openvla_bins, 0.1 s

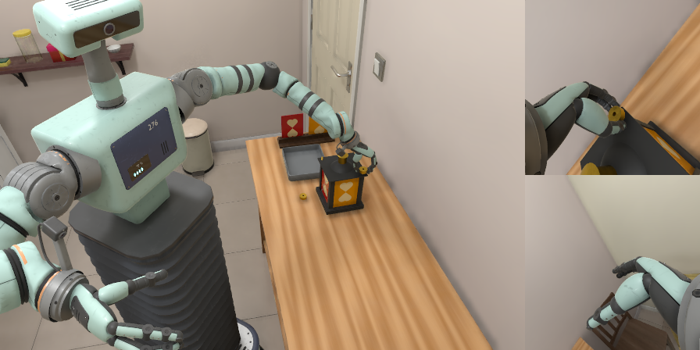R -122 166 484, 91 -6 40, 36 57 -74, 81, tips 13 -10 103, 18 89 104, 3 90 105. L 344 -17 1301, 5 77 63, -100 3 4, 21, tips 12 -23 104, 20 -57 105, 6 -56 105. Base. Camera 1008, -6 -77 -63

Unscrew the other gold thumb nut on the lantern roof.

128 128 128 128 128 128 255 128 128 128 128 128 128 128 128 128 128 128 128 126 97 103 21 128 128 128 128 128 128 128 128 128 128 128 128
